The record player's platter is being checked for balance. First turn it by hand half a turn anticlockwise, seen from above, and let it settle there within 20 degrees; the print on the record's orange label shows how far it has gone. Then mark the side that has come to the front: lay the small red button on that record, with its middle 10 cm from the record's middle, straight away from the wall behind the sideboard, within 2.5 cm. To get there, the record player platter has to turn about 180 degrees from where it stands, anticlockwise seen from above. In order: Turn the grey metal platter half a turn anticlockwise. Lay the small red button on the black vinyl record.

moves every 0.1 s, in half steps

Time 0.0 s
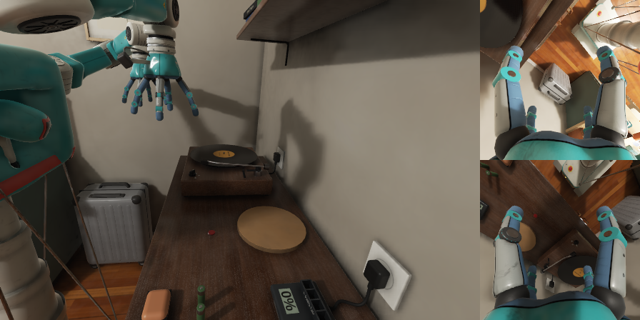C521 R456524389500600499487501599126t500427623i572500623m500572623r428500623e445481319 L416528460500600500512500401126t500573623i573500623m500427623r427500623e363487509

R498498500 L498498500
Li502500499r498500499
Li508500496r492500496
Li514500492r486500492
Li519500488r481500488
Li515500491r485500491
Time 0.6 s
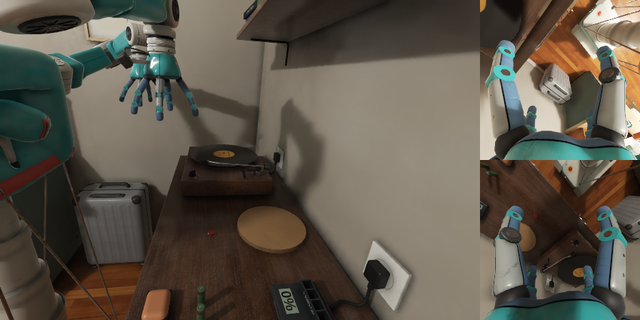C521 R456525389500600499487501599126t500427623i572500623m500572623r428500623e445481319 L416528460500600500512500401126t500573623i585500617m500427623r415500617e363487509

Li511500492r489500492
hold
Li503500497r497500497
Lt500499500m500501500
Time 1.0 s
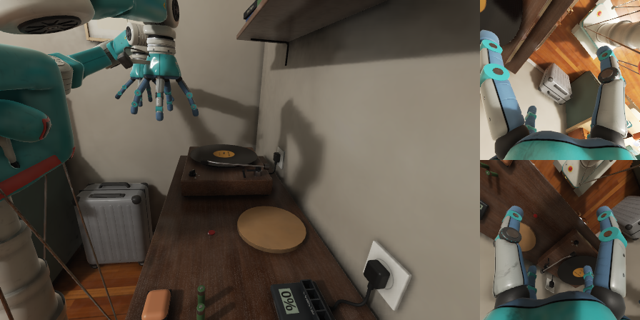C521 R456525389500600499487501599126t500427623i572500623m500572623r428500623e445481319 L416528460500600500512500401126t500573623i595500609m500427623r405500609e363487509

R497496490 L507500503500496498500t500491500m500509500
R496496474 L520504511498492498500t500488500m500512500
R494498454 L539512521495484497500t500489500m500511500
R491498437 L559520532493474493500t500492500m500511500
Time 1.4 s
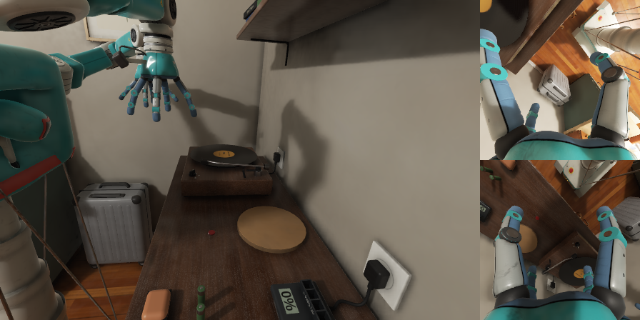C521 R455525384500600499487501599126t500427623i572500623m500572623r428500623e446481313 L421529462501600498518498402109t500561623i596500608m500438623r404500608e364488509

R489496425 L568524539492468489500t500494500m500511500
R489496423 L570524540492466489500t500495500m500511500
R487498423e503498423 L568524539490466489500t500495500m500511500
R489498423e497494424 L566524537490466489500t500494500m500504500
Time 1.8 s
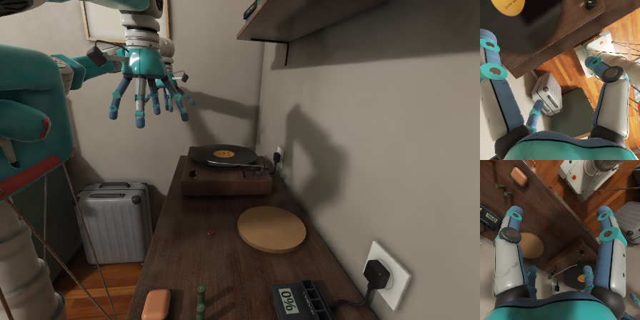C521 R453525367500600500487500599126t500427623i572500623m500572623r428500623e448481297 L436535470510599492541489410090t500554624i596500608m500451623r404500608e368493510

R489498423e495500424 L564522535492466489500t500493500m500504500
R489498423 L561520534492466489500t500492500m500503500
R489496423 L561520534490466487500t500495500i499500501m500515498r501500501
R489498423 L559522534490466489500t500501500i501500500m500502500r499500500
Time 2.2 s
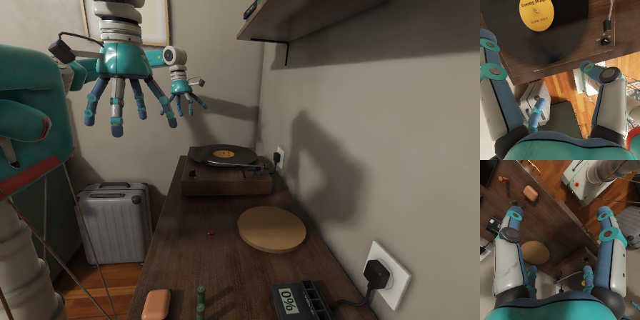C521 R451525351500600500487500599126t500427623i572500623m500572623r428500623e446482280 L451540477520597489561479424076t500546624i596500608m500457623r404500608e372497510

R487496423 L559520534492466489500t500499500
R489498423 L559520534492466489500
R489498423 L559520532492466489500
R489498423 L559522534490464489500i499500501
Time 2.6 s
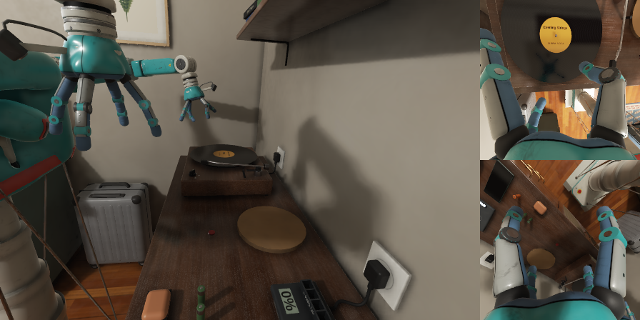C521 R449525334500600500487500599126t500427623i572500623m500572623r428500623e441483264 L464545484529595489577470443076t500545624i597500608m500456623r403500608e378502509

R489496423e457498427 L561522534490464489500
R489496423 L561524534492466489500
R489496435 L564530535492466489500
R491498451 L564536535490466487500
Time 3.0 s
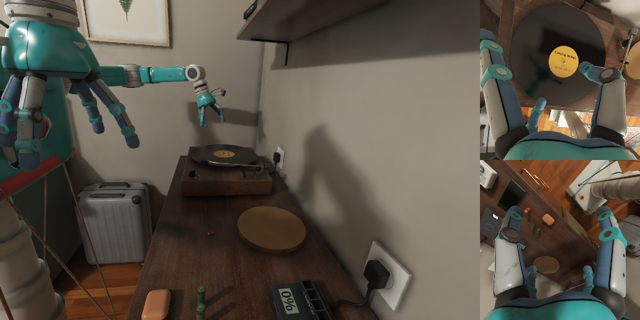C521 R447524318499600500487500599126t500427623i572500623m500572623r428500623e432483249 L479551492539592491586460467076t500545624i596500609m500456623r403500608e385508507

R496498472 L561548534490466489500
R498498488 L555560533493466491500
L544556524495474493500
L527540516497488494500
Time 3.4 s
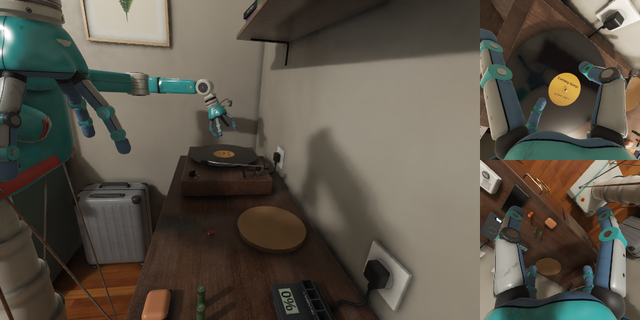C521 R446525314499600499487501599126t500427623i572500623m500572623r428500623e429484246 L491562498546588495588453490076t500545624i596500609m500456623r403500608e393516503

L511520508499496496500
L502508502
hold
hold
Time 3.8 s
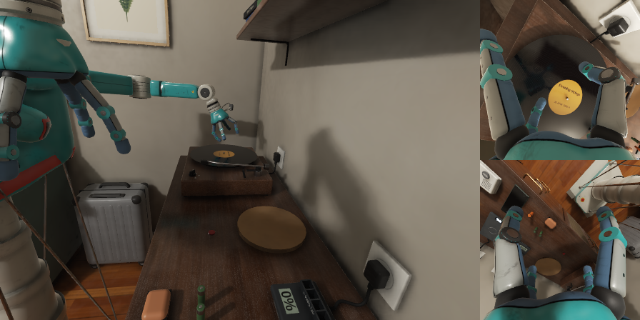C521 R446525315499600499487501599126t500427623i572500623m500572623r428500623e429484246 L493566499548588495587452492076t500545624i596500609m500456623r403500608e394518502

hold
hold
hold
R498496500 L498496500
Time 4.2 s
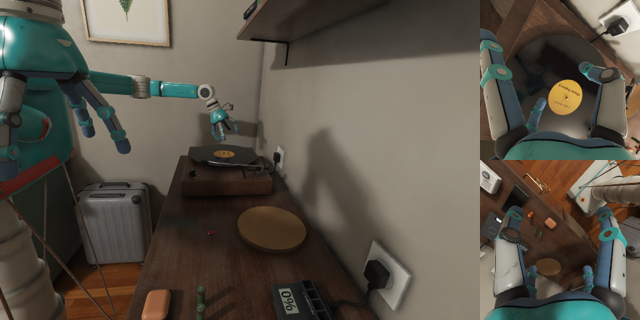C521 R446525315499600499487501599126t500427623i572500623m500572623r428500623e429484246 L493566499548588495587452492076t500545624i596500609m500456623r403500608e394518503

R496494501 L498494500
hold
L498494498
hold
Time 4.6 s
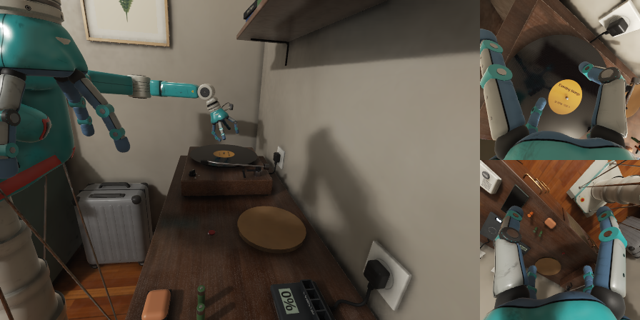C521 R446524315499600499487501599126t500427623i572500623m500572623r428500623e429483246 L493565499548588495587452492076t500545624i596500609m500456623r403500608e394517503

L498496500
L498500500
L499514494
L500528488
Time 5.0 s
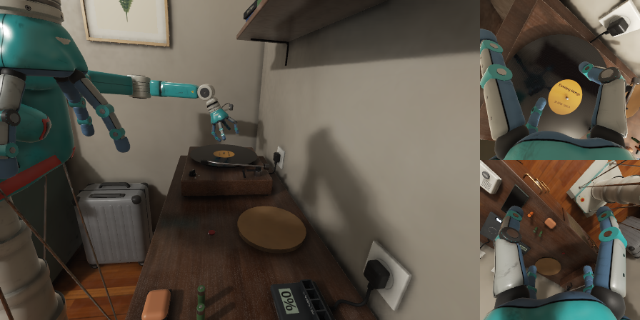C521 R446524315499600499487501599126t500427623i572500623m500572623r428500623e429483246 L493566499548588496587452492076t500545624i596500609m500456623r403500608e394518503

L500540488
L499542490
L499532494
L498518498
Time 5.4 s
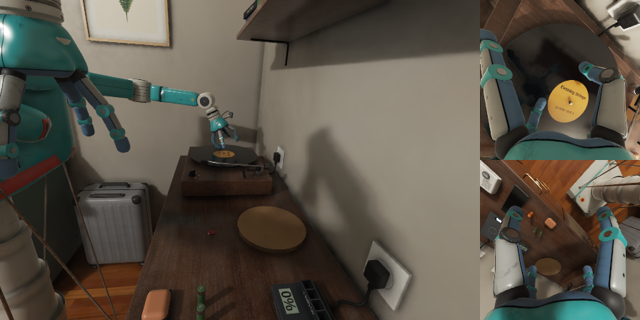C521 R446524315499600499487501599126t500427623i572500623m500572623r428500623e429483246 L493575496548588495587452492076t500545624i596500609m500456623r403500608e394522502

L492506497
L482502490m500497500
L473500480m500495500
L465500469m500494500e474486516
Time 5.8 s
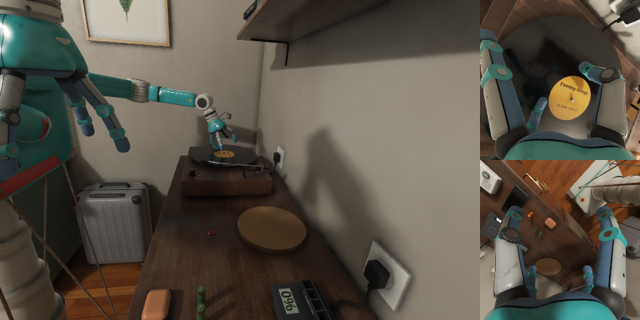C521 R446524315499600499487501599126t500427623i572500623m500572623r428500623e429483246 L490576495548588495587452492073t500545624i596500609m500459623r403500608e391522503

L466500458m500494500
L471500450500500500500m500493501
L482500442
L494500440m500493501
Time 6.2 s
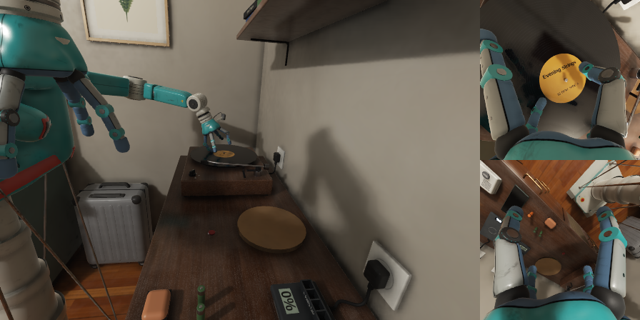C521 R446524315499600499487501599126t500427623i572500623m500572623r428500623e429483246 L484576485548588496587452492075t500545624i596500609m500457623r403500608e388519505

L506502441
L518502443
L529504449m500493501
L538504456m500492501
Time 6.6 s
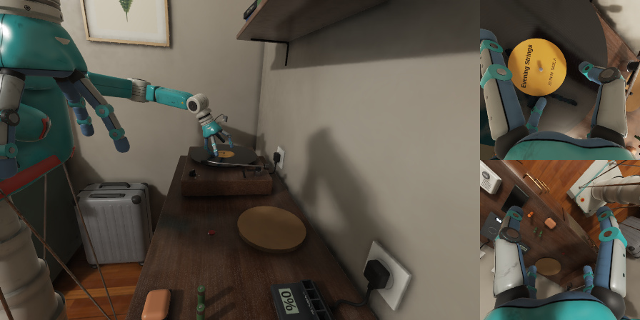C521 R446524315499600499487501599126t500427623i572500623m500572623r428500623e429483246 L488575473548588496587452492074t500545624i596500609m500457623r403500608e394522502

L546504467
L551504477m500491501
L551504489m500490500
L546506495
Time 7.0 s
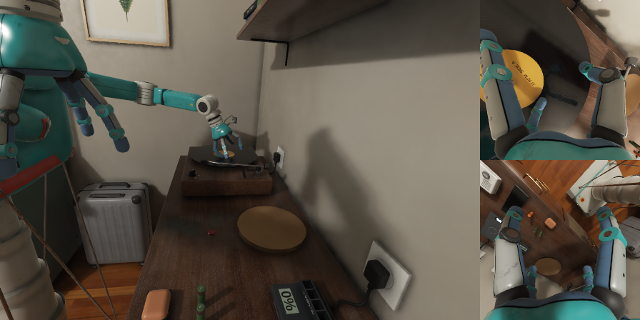C521 R446524315499600499487501599126t500427623i572500623m500572623r428500623e429483246 L499575468548588496587452492075t500545624i596500609m500457623r403500608e404524495

L533506501500498500500m500490500
L518506501m500490501
L508506499498500500500m500490501
L502506498
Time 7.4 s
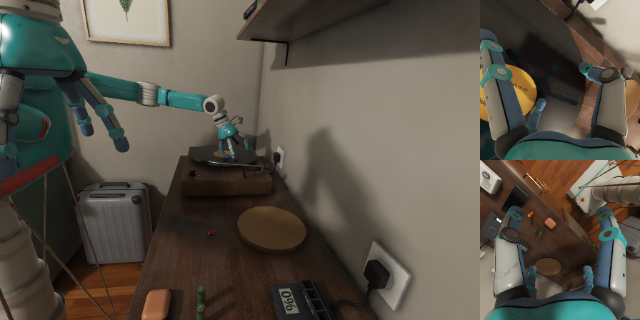C521 R446524315499600499487501599126t500427623i572500623m500572623r428500623e429483246 L504575469547588496588452492076t500545624i596500609m500455623r403500608e408524491

hold
hold
L500498498t500495497m500501498
L499486496t500490493m500511491
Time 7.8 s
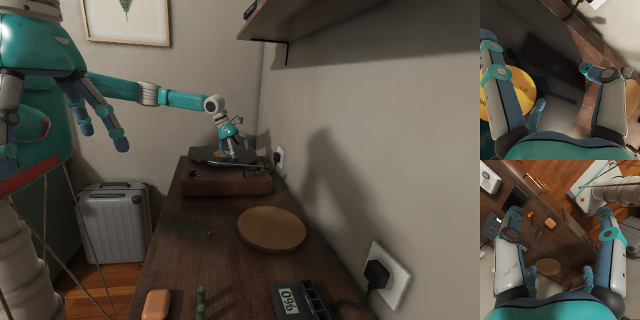C521 R446524315499600499487501599126t500427623i572500623m500572623r428500623e429483246 L504575469547588496588453492076t500544623i596500609m500454623r403500608e408524491

L498460488t500488489
L496434474t500488490m500514490
L490432443501502504500t500491494m500513495
R498498498 L486446415501506510500m500505497
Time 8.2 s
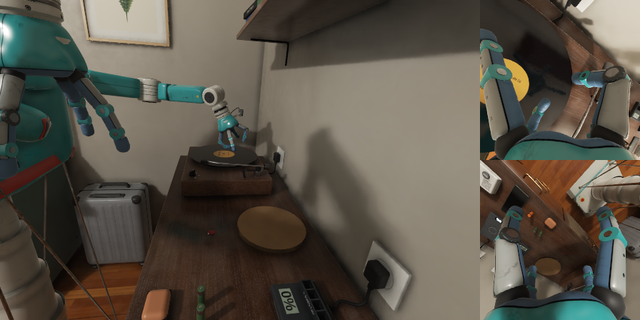C521 R446524315499600499487501599126t500427623i572500623m500572623r428500623e429483246 L503564462546588496588453492046t500529612i596500609m500470612r403500608e409519491

L483470395504510516500t500497499m500503499
L482490389505512518500t500497500m500504500
L482500387503512518500t500502502m500505498r501500501
L482502385503512518500t500497500i498500502m500515493r503500503
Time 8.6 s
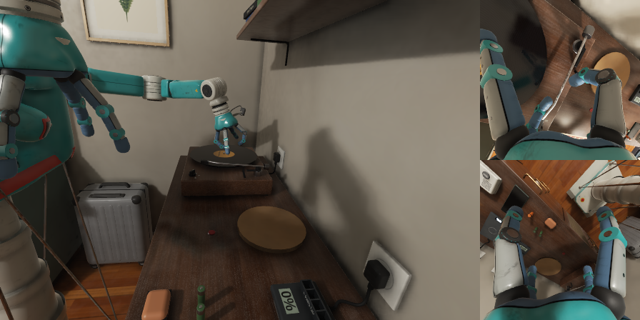C521 R446524315499600499487501599126t500427623i572500623m500572623r428500623e429483246 L499561439535594495592465483038t500526612i596500609m500475611r403500608e418517482

L482502385505512520500t500495498i499500500m500504498r501500501
L480502388505512520500t500488494i498500502m500509496r502500502
L480502388503512520500t500499500i501500499m500494504r499500499
L480504388503512520500i503500497
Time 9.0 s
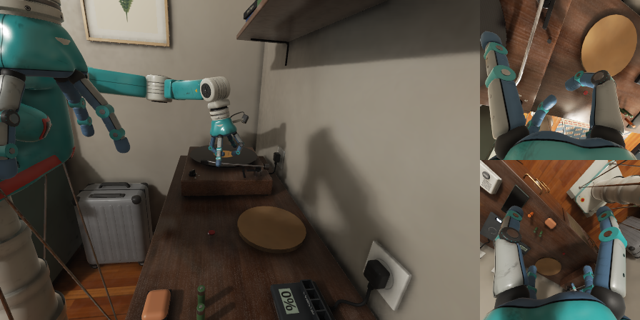C521 R446524315499600499487501599126t500427623i572500623m500572623r428500623e429483246 L494563415521598496594479474022t500519609i593500611m500483608r405500610e428516466

L482512389505512520500i503500497
L483522391505512520500
L482542400503510518500t500501500i503500497
L483560409502510516500r498500498
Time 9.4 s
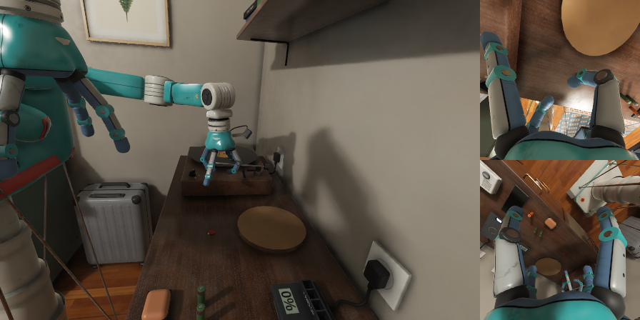C521 R446524314499600499487501599126t500427623i572500623m500572623r428500623e429483246 L490568393507600499594493465033t500523611i594500611m500477611r405500610e434517445

L486580427502508512500
L488590441501506508500
L490590455
L491580465
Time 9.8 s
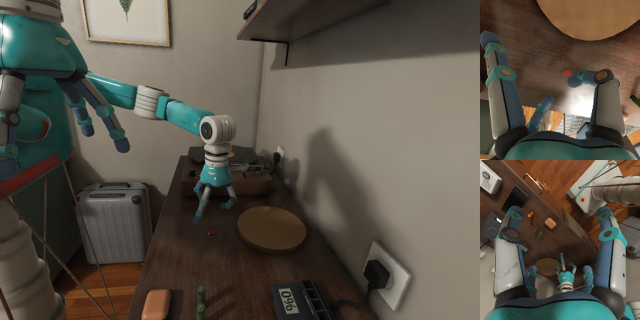C521 R446524315499600499487501599126t500427623i572500623m500572623r428500623e429483246 L487587379500600500592500461033t500524611i594500611m500477611r405500610e433526427

L493556479
L496530488
L499510494
L497502496
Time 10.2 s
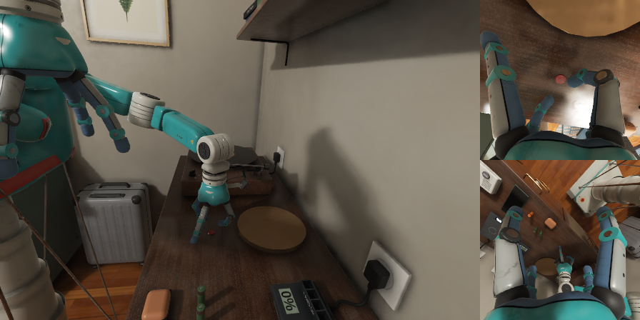C521 R446524315499600499487501599126t500427623i572500623m500572623r428500623e429483246 L487595376500600500592500461033t500524611i594500611m500477611r405500610e431530422

hold
L498498502
hold
hold
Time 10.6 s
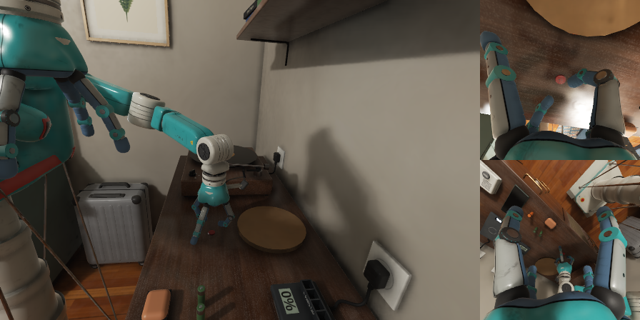C521 R446524315499600499487501599126t500427623i572500623m500572623r428500623e429483246 L487596376500600500592500461033t500524611i594500611m500477611r405500610e431530422

L498510500
L496524499
L494534499502500502500
L496534499
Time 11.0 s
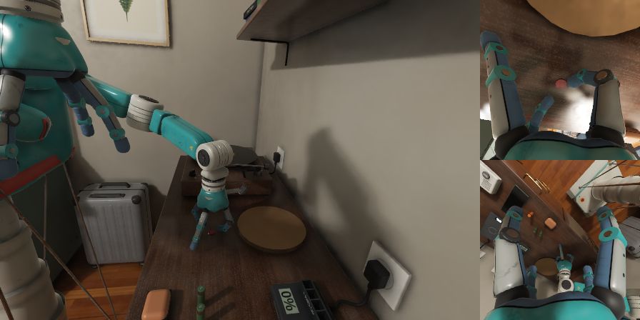C521 R446524315499600499487501599126t500427623i572500623m500572623r428500623e429483246 L486601376500600500592500461033t500524611i594500611m500477611r405500610e430532419

L496526499
L498516500
L498508500
Li504500496
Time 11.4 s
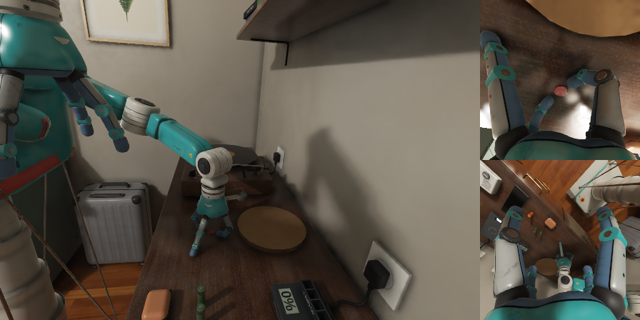C521 R446524315499600499487501599126t500427623i572500623m500572623r428500623e429483246 L486604376500600501592500461033t500523610i594500610m500477611r405500610e429533416

Li505500496
Lt500501502
Li502500498
Lt500502502i499500500m500499501
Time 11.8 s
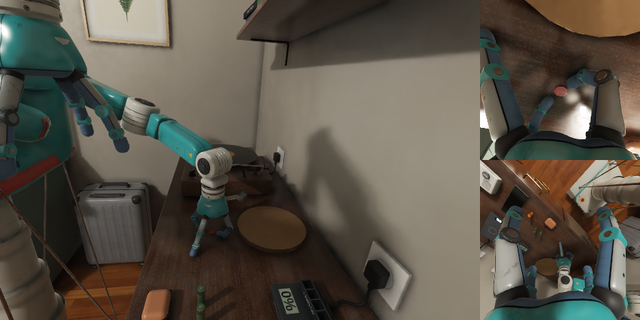C521 R446524315499600499487501599126t500427623i572500623m500572623r428500623e429483246 L486604376500600501592500461033t500523610i598500607m500476611r405500610e429533416

Lt500498502m500503501r499500499
Lt500497502i499500501m500504501
Lt500497501
Lt500497501m500505501r498500498
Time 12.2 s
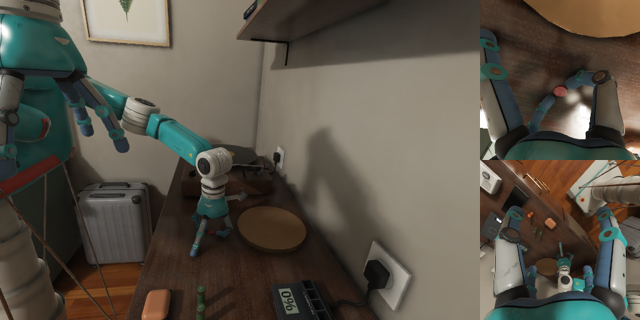C521 R446524314499600499487501599126t500427623i572500623m500572623r428500623e429483246 L487604375500600500592500461027t500520610i596500608m500479611r406500610e429533416

Lt500497501m500505501
hold
Lt500497501m500504501
Lt500497501m500504501
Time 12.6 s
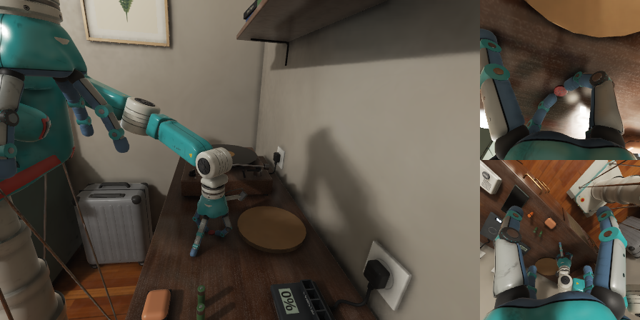C521 R446524315499600499487501599126t500427623i572500623m500572623r428500623e429483246 L487604376500600500592500461019t500517610i596500609m500484611r406500610e429533416

Lt500497501m500504501
Lt500497501m500504501
Lt500501500i499500501m500502499r498500498
Lt500499499i495500504m500505497r501500501
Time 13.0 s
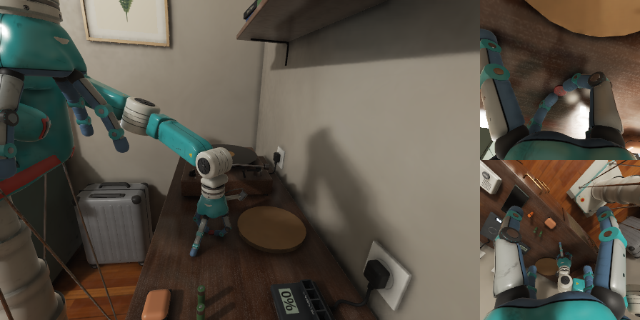C521 R446524315499600499487501599126t500427623i572500623m500572623r428500623e429483246 L486604376500600500592500461015t500515611i596500609m500486611r406500610e429533416

Lt500499498r503500503
L498498502i495500504m500504498r505500504
L498490502i495500504r505500504
L498482500
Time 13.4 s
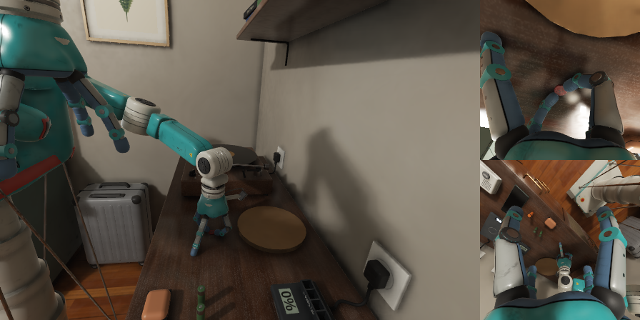C521 R446524315499600499487501599126t500427623i572500623m500572623r428500623e429483246 L486604376500600501592501461015t500516610i592500612m500487610r409500613e429533417

L498476498t500497499i495500504r504500503
L500474500i494500504
L500474500
L498482500i494500504m500504498r501500501
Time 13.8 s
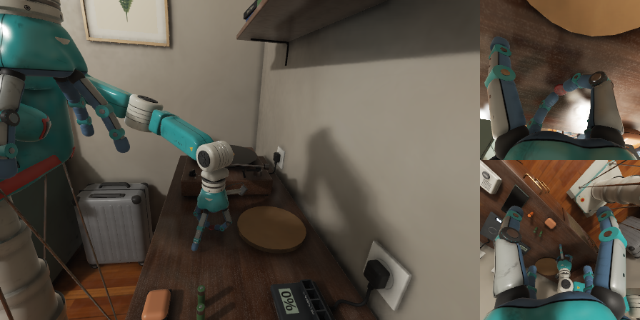C521 R446524315499600499487501599126t500427623i572500623m500572623r428500623e429483246 L486599376499600501592501461015t500515610i586500616m500487610r412500616e430531420

L498490500i495500503r502500501
hold
hold
L499484504t500497499i498500501r498500499
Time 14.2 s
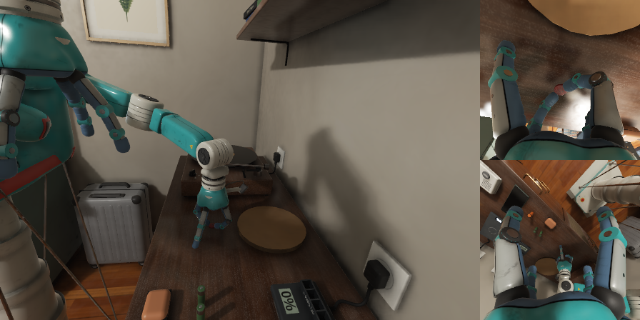C521 R446524315499600499487501599126t500427623i572500623m500572623r428500623e429483246 L486598376499600501592501461015t500515610i581500619m500487610r417500619e431531420

L497464510
L495436521
L494414529
L491402538500504498500
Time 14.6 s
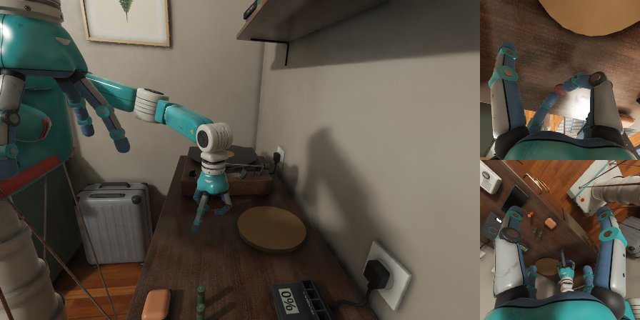C521 R446524315499600499487501599126t500427623i572500623m500572623r428500623e429483246 L486587380500600501592501461015t500515611i580500620m500487611r415500617e433525430

L488402546500508498500
L486410561502516498500e501466577
L482424573502522498500
L480448586504524497500
